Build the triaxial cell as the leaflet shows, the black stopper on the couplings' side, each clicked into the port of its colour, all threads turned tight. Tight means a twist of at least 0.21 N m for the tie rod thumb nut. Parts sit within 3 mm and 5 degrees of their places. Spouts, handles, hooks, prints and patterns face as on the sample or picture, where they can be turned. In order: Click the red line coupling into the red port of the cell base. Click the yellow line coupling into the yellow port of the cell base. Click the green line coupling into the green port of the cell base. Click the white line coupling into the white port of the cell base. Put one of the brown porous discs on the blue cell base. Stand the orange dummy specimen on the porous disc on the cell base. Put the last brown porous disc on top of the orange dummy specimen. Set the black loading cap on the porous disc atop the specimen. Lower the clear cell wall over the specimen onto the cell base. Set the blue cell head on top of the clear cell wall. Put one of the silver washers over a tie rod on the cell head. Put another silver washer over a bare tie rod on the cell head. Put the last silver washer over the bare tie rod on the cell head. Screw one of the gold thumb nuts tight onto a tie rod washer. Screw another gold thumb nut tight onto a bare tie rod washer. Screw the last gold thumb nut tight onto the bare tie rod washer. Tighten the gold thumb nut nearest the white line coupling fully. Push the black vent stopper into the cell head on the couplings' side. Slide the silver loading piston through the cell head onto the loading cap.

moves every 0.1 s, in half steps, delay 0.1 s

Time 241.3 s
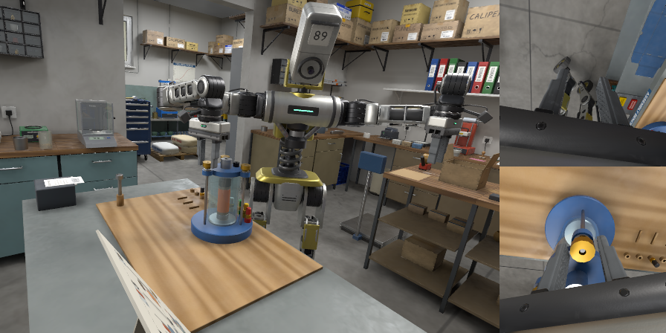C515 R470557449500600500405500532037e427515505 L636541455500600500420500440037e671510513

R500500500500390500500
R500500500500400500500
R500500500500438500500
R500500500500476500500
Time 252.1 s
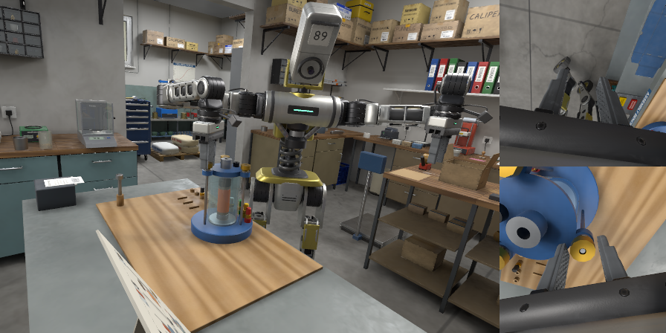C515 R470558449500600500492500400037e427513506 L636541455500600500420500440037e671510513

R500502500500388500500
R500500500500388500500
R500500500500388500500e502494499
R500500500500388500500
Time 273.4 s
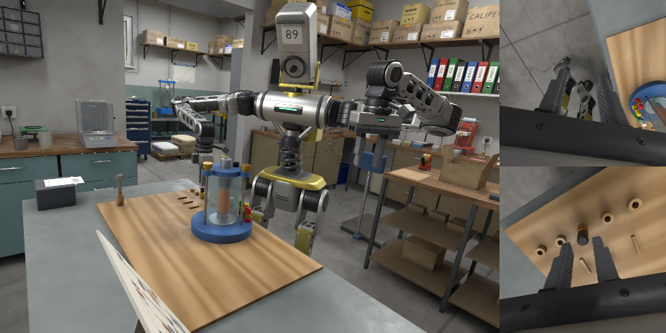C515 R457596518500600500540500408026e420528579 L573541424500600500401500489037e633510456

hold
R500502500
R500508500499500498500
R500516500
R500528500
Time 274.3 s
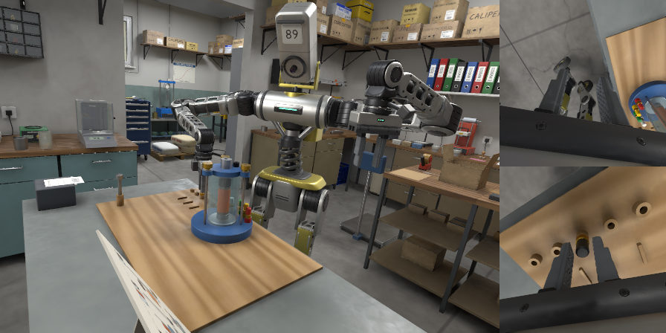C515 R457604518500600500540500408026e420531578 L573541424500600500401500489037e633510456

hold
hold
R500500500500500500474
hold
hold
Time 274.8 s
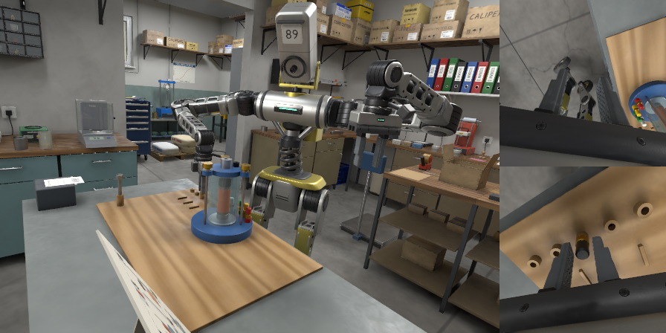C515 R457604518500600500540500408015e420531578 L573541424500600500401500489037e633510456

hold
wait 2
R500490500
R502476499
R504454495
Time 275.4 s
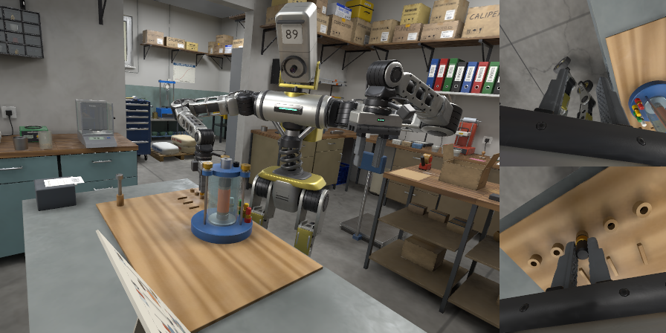C515 R457602518500600500540500408015e420530578 L573541424500600500401500489037e633510456

R510436485500498500500
R521424467500496500500
R531420450500492500500e496482433
R538418441500490500500e498478420
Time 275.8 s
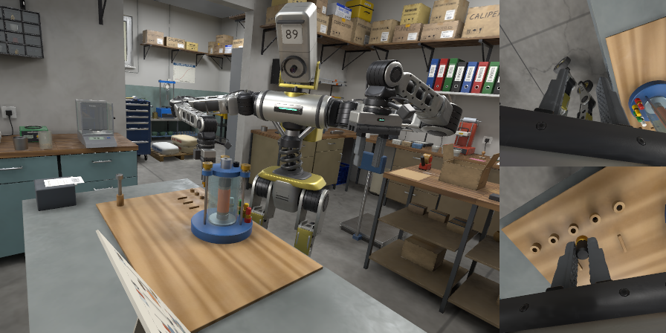C515 R461586511500600500543499410015e419527570 L573541424500600500401500489037e633510456

R539418439500492500500
R539418439500492500500
R539418439500492500500
R539418439500492500500
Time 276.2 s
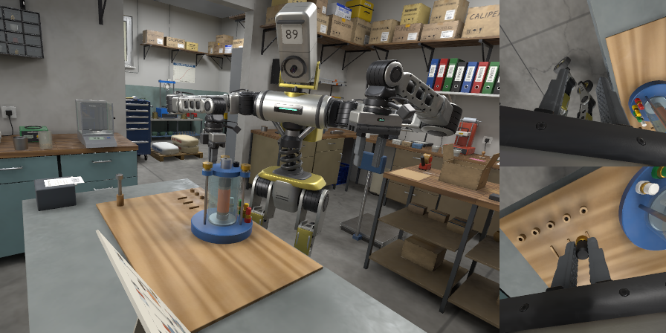C515 R469568498500600500549500413015e421521552 L573541424500600500401500489037e633510456

R539418439500490500500
R538418441500490500500e530454427
R536420442500492500500e533436437
R534434446500494500500e533438449
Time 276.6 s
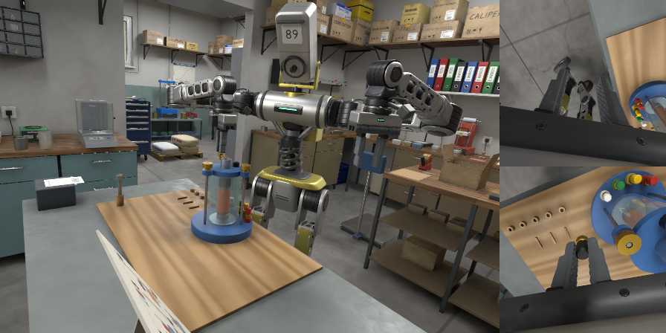C515 R477551485500600500554500416015e428511536 L573541424500600500401500489037e633510456

R533452449499494498500e536448454
R537474444499492498500e539458455
R539490436498490501500
R538496441498490501500
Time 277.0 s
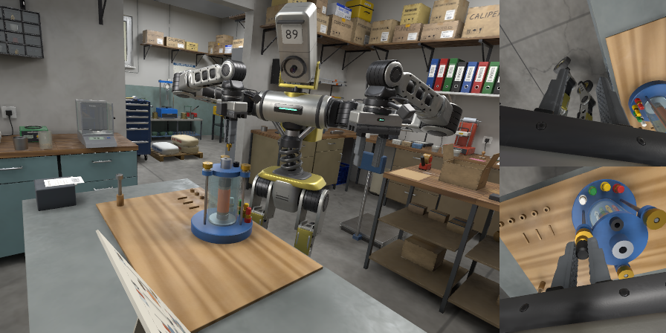C515 R485544473500600500559500419015e437502525 L573541424500600500401500489037e633510456

R530494453
R519506468499496498500
R511522482
R505530493
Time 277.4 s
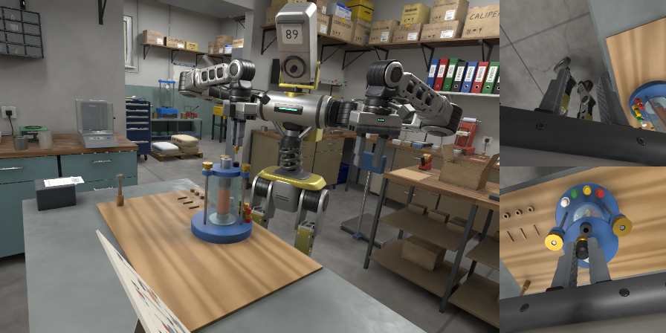C515 R490545466501600500562500422015e442502519 L573541424500600500401500489037e633510456

R502526499
R500514500
hold
hold
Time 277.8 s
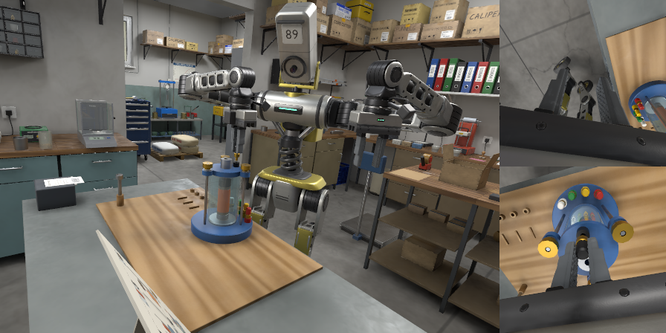C515 R490549465501600500562499422015e442504518 L573541424500600500401500489037e633510456

hold
R500504500
R500510500501500502500
R500516500
R502516499
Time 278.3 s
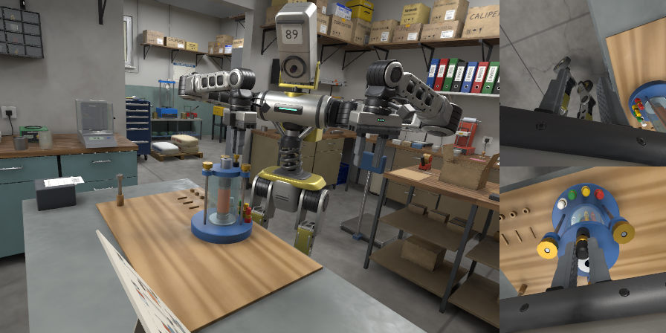C515 R490551465500600500562500422015e442505518 L573541424500600500401500489037e633510456

R500516500
R500514500
R500512500
R500516500
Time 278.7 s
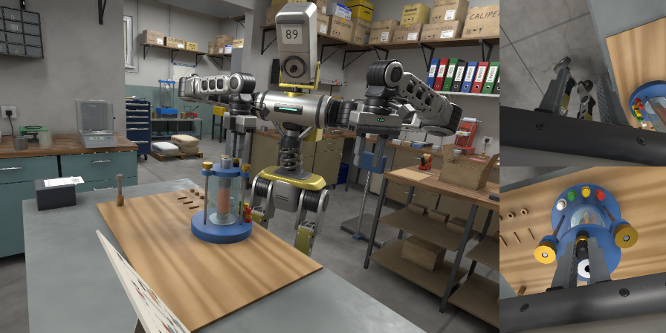C515 R490553465500600500562500422015e442506518 L573541424500600500401500489037e633510456

R500520500
R500526500
R500528500
R500532500
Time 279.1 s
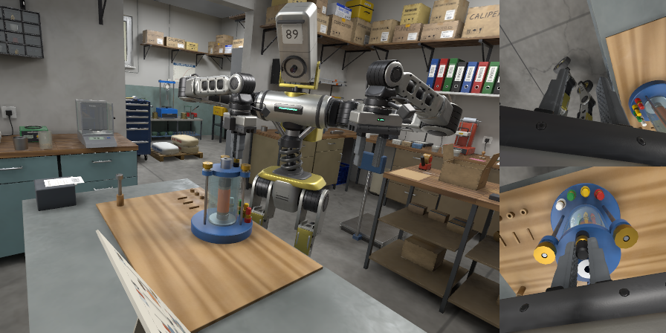C515 R490553465500600500562500422015e442506518 L573541424500600500401500489037e633510456

R500534500
R500532500
R500522500
R500512500
R500504500
R500496500
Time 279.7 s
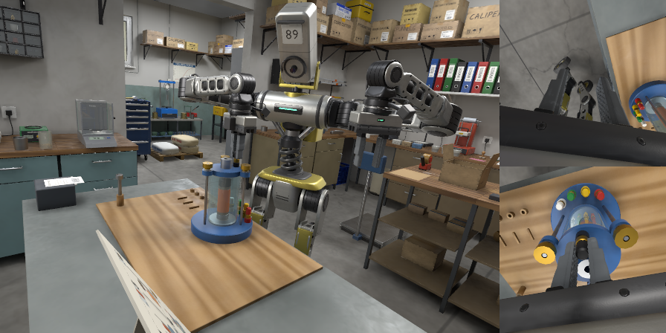C515 R490553465500600500562500422015e442506518 L573541424500600500401500489037e633510456

hold
hold
R500494500
hold
R500500500
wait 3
R500500500500500500510
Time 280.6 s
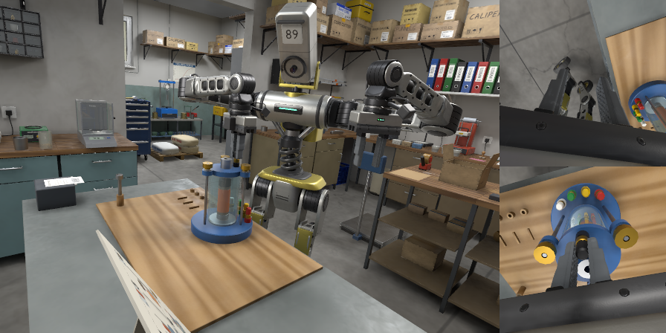C515 R490553465500600500562500422015e442506518 L573541424500600500401500489037e633510456

R500500500500500500507
hold
R500490500
R500476500
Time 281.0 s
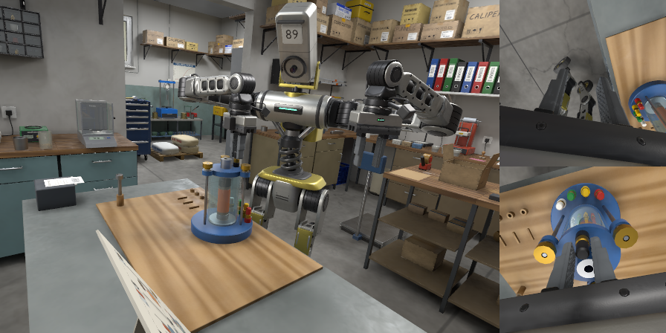C515 R490552465500600500562500422022e442506518 L573541424500600500401500489037e633510456

R498460501
R495450503500500500517
R486460504
R475480505
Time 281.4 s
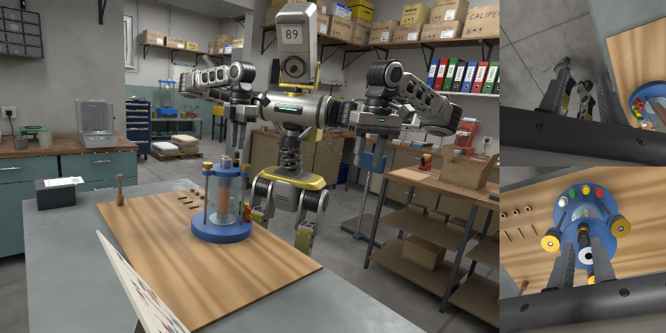C515 R489543465500600500562500422039e442501519 L573541424500600500401500489037e633510456

R458504508
R438520513
R420530518
R408532521
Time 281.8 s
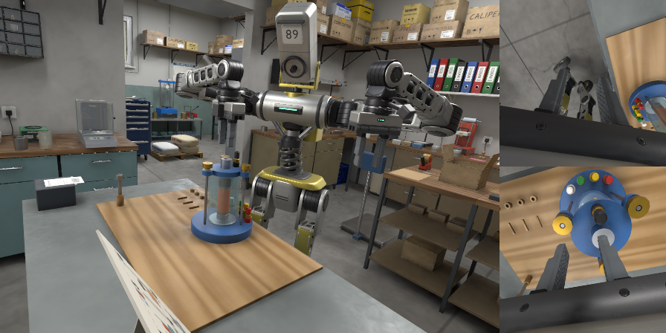C515 R477546468500600500562500422039e435504526 L573541424500600500401500489037e633510456

R403532519
R401532520
R401530520
R402530522
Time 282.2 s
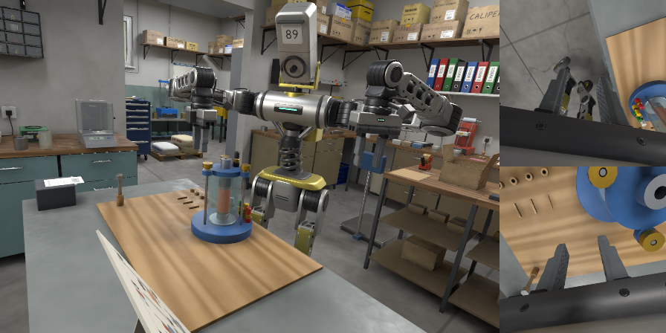C515 R455553473500600500562500422039e427509538 L573541424500600500401500489037e633510456

R401530520
R401530520
R401530520
R402530522
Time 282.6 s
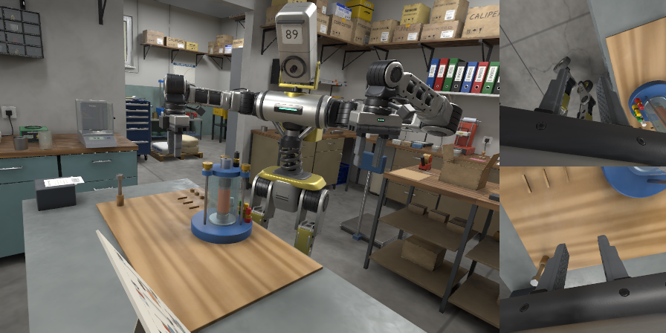C515 R434559477500600500562500422039e422513548 L573541424500600500401500489037e633510456

R401530520
R401528520
R399530521
R401530520
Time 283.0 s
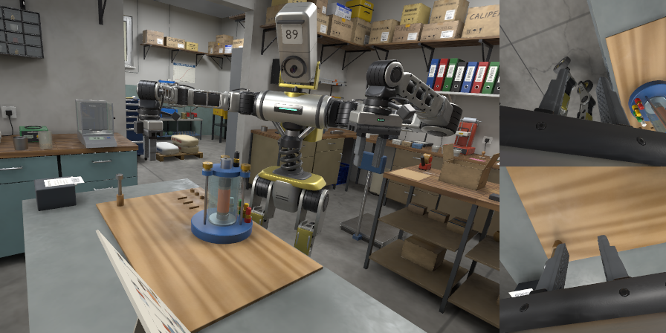C515 R412566482501600500562500422039e421516553 L573541424500600500401500489037e633510456

R404530521
R407528519
R423530514
R444536511
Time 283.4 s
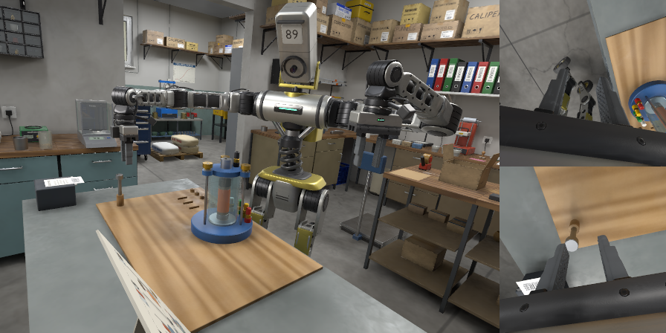C515 R393572486501600500562500422039e421518552 L573541424500600500401500489037e633510456

R469534506
R489528502
R498518501
hold
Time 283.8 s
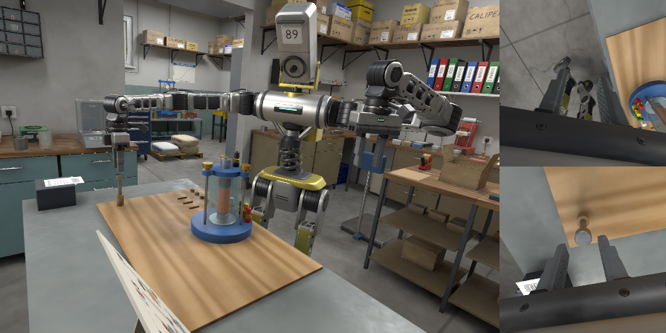C515 R389578487500600500562500422039e422520551 L573541424500600500401500489037e633510456

R500500500
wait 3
R500508500
R502518499
R502530499
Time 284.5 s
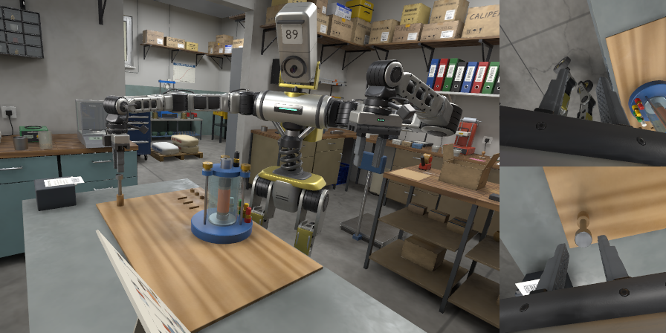C515 R389579487500600500562500422039e422521551 L573541424500600500401500489037e633510456

R500534500
R500528500
R500518500
R499508498
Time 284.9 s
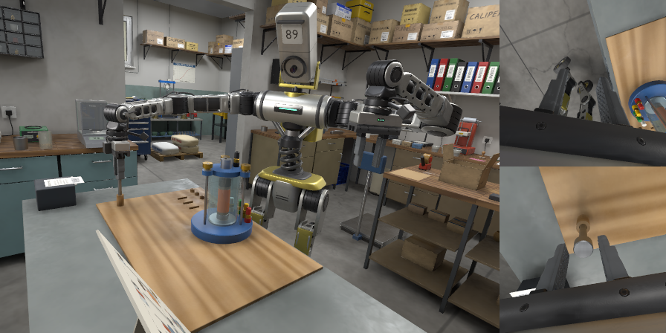C515 R389586487500600500562500422039e422524550 L573541424500600500401500489037e633510456

hold
hold
R500500500500500500462
hold
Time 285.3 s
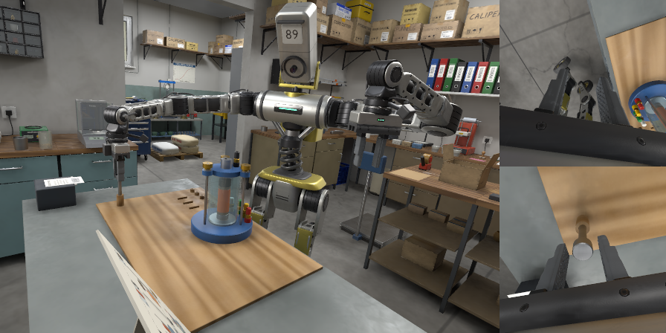C515 R389586487500600500562500422039e422524550 L573541424500600500401500489037e633510456

hold
hold
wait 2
R500490500
R500476500
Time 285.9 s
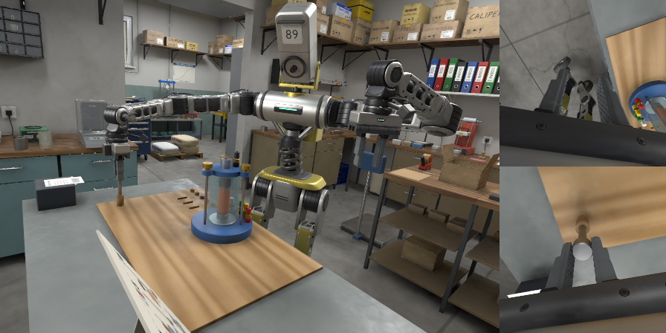C515 R389586487500600500562500422023e422523550 L573541424500600500401500489037e633510456

R500454500
R503434501e496468505
R509414499e496458505
R520404495
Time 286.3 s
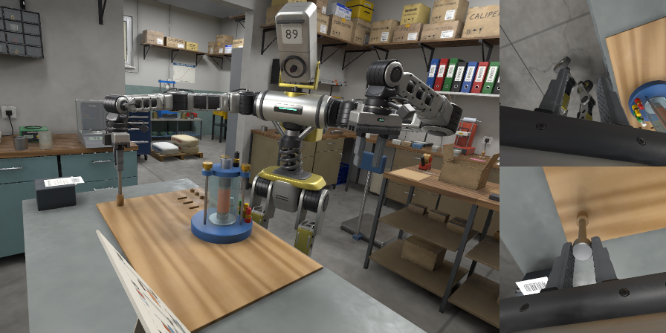C515 R389573487500600500562500422023e421517551 L573541424500600500401500489037e633509456

R543410487
R565424481
R583440475
R592452472
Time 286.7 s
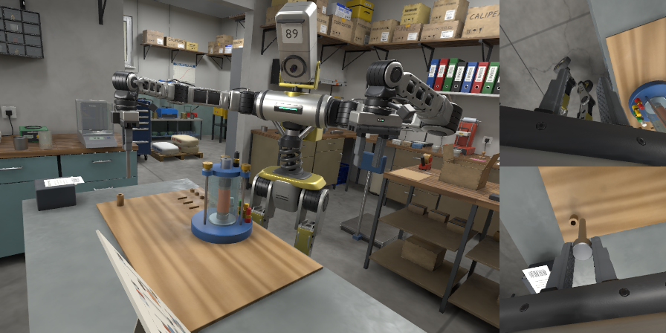C515 R402556483500600500562500422023e421511552 L573541424500600500401500489037e633509456

R597458472
R597458472
R595458473
R597458472
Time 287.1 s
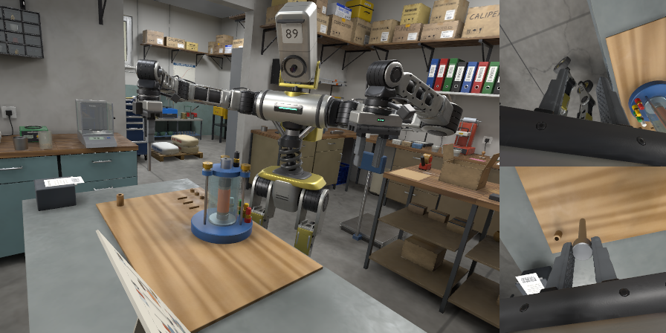C515 R423547477500600500562500422023e423508547 L573541424500600500401500489037e633509456

R597458472e519474464
R597458472e523470459
R595458473e527462459
R595456473e532458459
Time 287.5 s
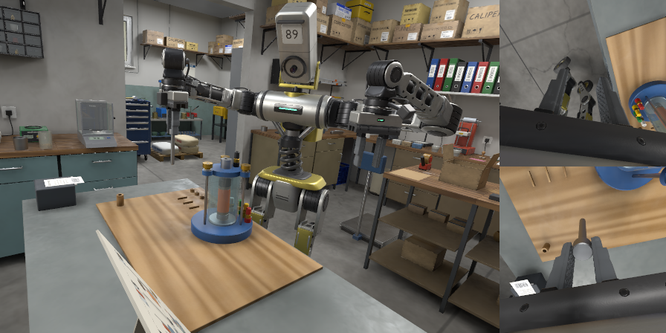C515 R444538471500600500562500422023e428501539 L573541424500600500401500489037e633510456

R595456473e537458456
R597458472e544452456
R597458472e550452455
R594458471e552462454
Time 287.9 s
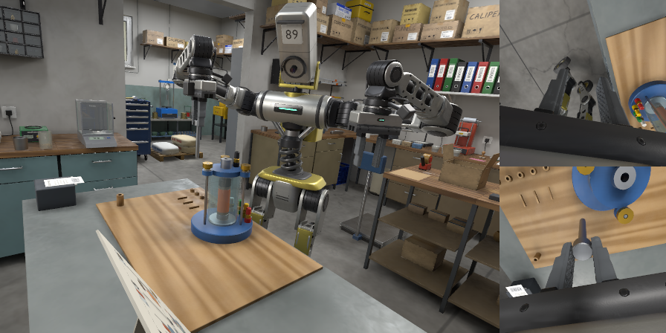C515 R465529465500600500562500422023e437491529 L573541424500600500401500489037e633510456

R585462474
R573470479
R554488485
R536504491500498500500
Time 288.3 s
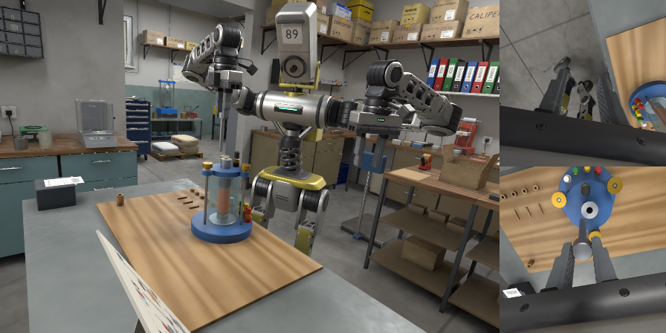C515 R480523460500600500562500422023e447487521 L573541424500600500401500489037e633510456

R518516495
R505520497
R500514500
hold
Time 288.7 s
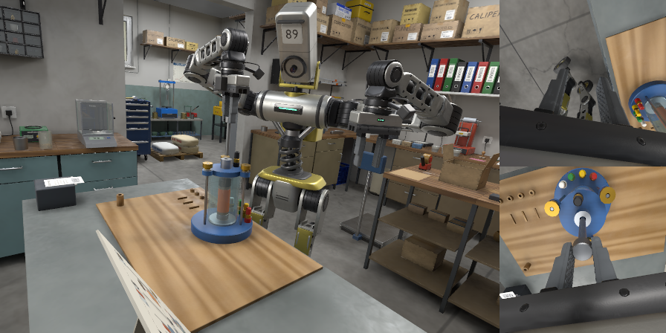C515 R483526459500600500563500422023e447488520 L573541424500600500401500489037e633510456

hold
hold
R500506500
R500514500
R500518500
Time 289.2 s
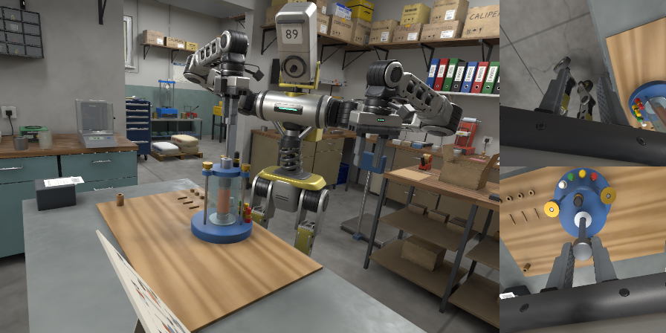C515 R483528459500600500563500422023e447489520 L573541424500600500401500489037e633510456

R500518500
R500530500
R500542500
R500548500
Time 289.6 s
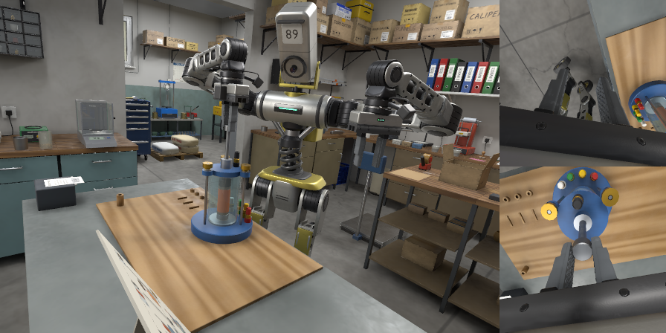C515 R483534459500600500563500422023e445492520 L573541424500600500401500489037e633510456

R500548500
R500548500
R500544500
R500530500
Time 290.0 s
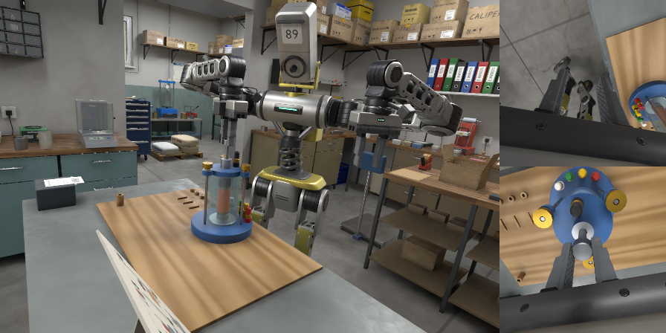C515 R483545459500600500563500422023e443497519 L573541424500600500401500489037e633510456

R500516500
R500506500
hold
hold
R500502500500502500510
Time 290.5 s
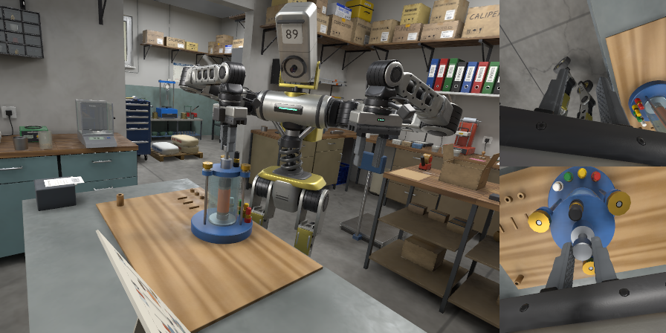C515 R483547459500600500563500422023e443498519 L573541424500600500401500489037e633510456

hold
R500502500500500500500
hold
R500498500
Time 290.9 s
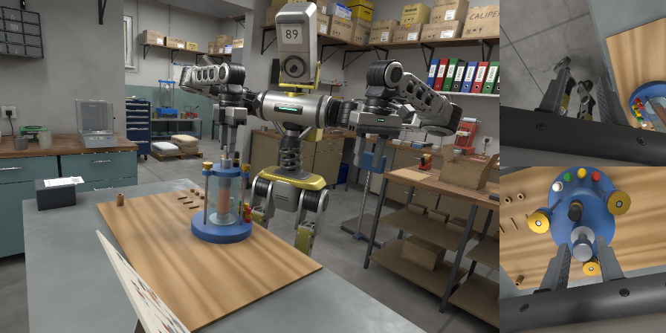C515 R483547459500600500562500422033e443498519 L573541424500600500401500489037e633510456

R500488500
R498474501
R497452502
R491436505
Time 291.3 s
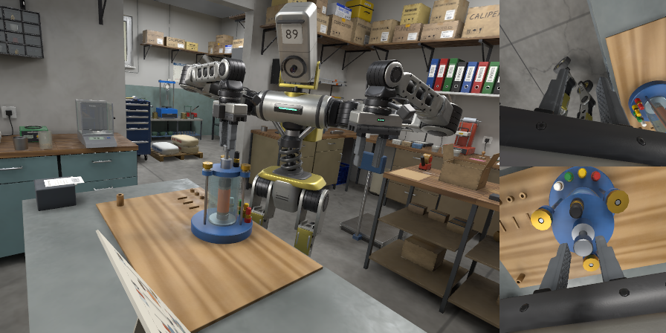C515 R482541459500600500562500422033e444495520 L573541424500600500401500489037e633510456

R473438518
R453450534
R433464548
R421474555
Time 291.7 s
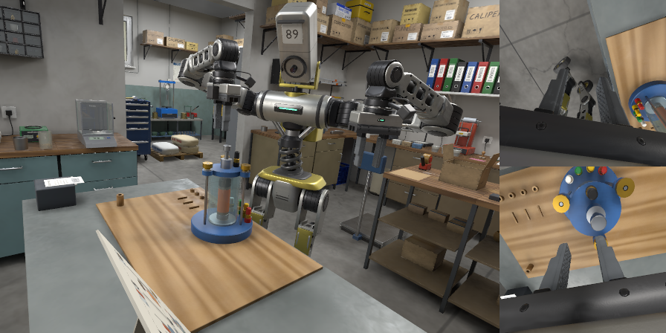C515 R473530466500600500562500422033e438491527 L573541424500600500401500489037e633510456

R419480556
R424484553
R441496541
R460508527
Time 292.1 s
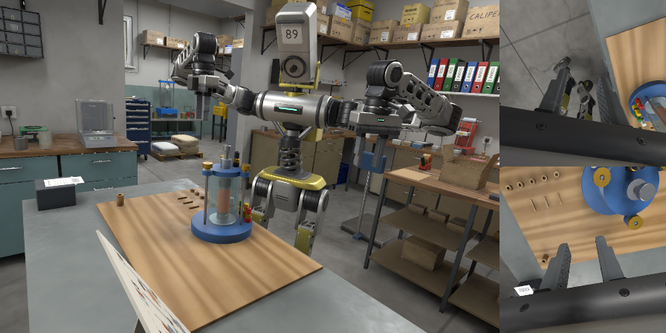C515 R457527477500600499562500422033e430492540 L573541424500600500401500489037e633510456

R480520514
R493524504
R500516500
hold
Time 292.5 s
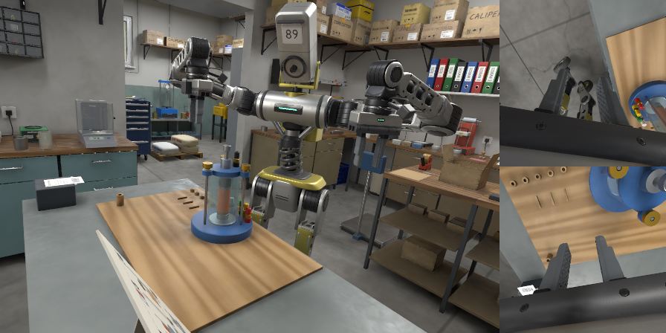C515 R455531479500600500562500422033e428495543 L573541424500600500401500489037e633510456

hold
hold
hold
hold
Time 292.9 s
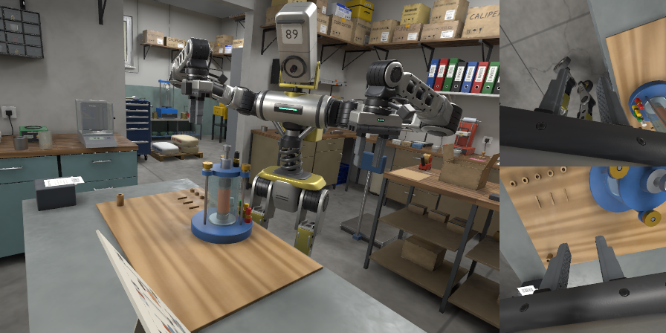C515 R455531479500600500562500422033e428495543 L573541424500600500401500489037e633510456

hold
hold
hold
hold
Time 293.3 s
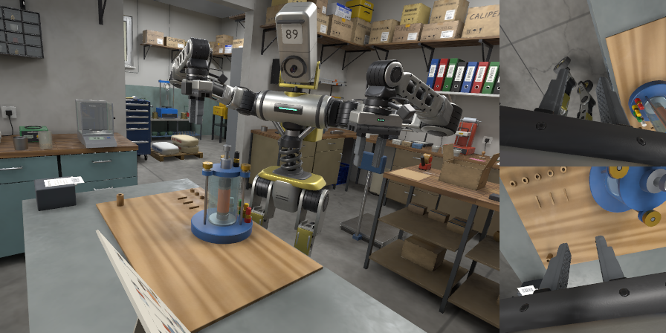C515 R455531479500600500562500422033e428495543 L573541424500600500401500489037e633510456

done
